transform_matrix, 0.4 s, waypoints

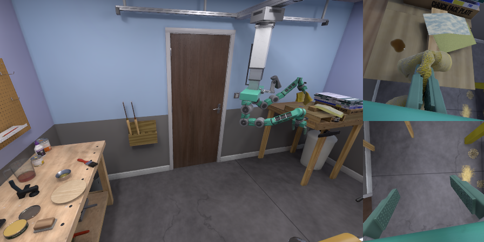R 541 -206 1240, 22 33 -92, 84 -54 1, 104. L 590 646 1470, 49 42 -76, 65 -76 0, 6. Base. Camera 271 -2118 1989, -48 78 -40, 85 53 0
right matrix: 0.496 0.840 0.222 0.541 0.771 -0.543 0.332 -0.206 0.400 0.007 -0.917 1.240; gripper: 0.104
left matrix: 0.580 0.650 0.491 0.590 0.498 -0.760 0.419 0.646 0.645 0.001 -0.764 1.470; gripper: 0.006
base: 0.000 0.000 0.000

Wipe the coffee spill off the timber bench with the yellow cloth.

right matrix: 0.496 0.839 0.224 0.540 0.771 -0.544 0.333 -0.207 0.401 0.008 -0.916 1.239
left matrix: 0.580 0.653 0.486 0.589 0.500 -0.757 0.420 0.645 0.643 0.000 -0.766 1.469; gripper: 0.005
base: 0.054 0.084 0.179
